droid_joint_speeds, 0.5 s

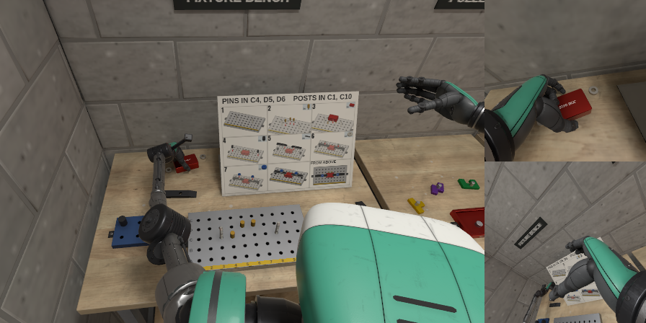R joints 64 59 -19 103 -79 54 -111, 523 -196 505, 12 98 -17, 99 -12 4, 96, tips 15 -12 123, 21 106 124, 4 106 125, -13 107 122, -28 104 102. L joints 69 32 -42 25 67 -43 13, 718 417 27, 18 -37 -91, -90 -44 0, 46, tips 15 -5 125, 15 -88 125, 6 -43 74, -10 -41 66, -22 -39 60. Torso joints 302. Base. Camera -111 177 888, 70 1 -71, 5 -100 4

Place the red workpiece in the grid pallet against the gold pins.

[0.00, 0.00, 0.00, 0.00, 0.00, 0.00, 0.00, 0.00, 0.000, 0.000, 0.000, 0.000, 0.000, 0.000, 0.000, 0.000, 0.000, 0.000, 0.000, 0.000, 0.000, 0.000, 0.000, 0.01, -0.01, 0.00, -0.02, 0.00, 0.00, -0.01, 0.60, 0.000, -0.008, 0.000, 0.000, 0.015, 0.000, 0.000, 0.000, 0.000, 0.000, 0.000, 0.000, 0.000, 0.000, 0.000, 0.000, 0.000, 0.000, 0.000]
